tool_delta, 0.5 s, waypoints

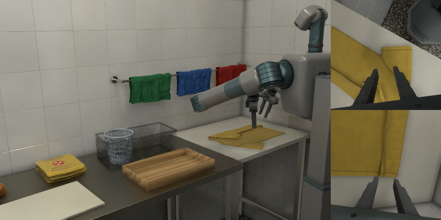R 693 604 2278, -20 94 28, -55 -34 76, 40. L 534 569 1921, 13 96 23, -26 26 -93, 40. Base. Camera 710, -1 24 97, 100 2 0

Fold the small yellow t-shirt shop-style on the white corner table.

R510522507499501496500 L500500500 B491507485
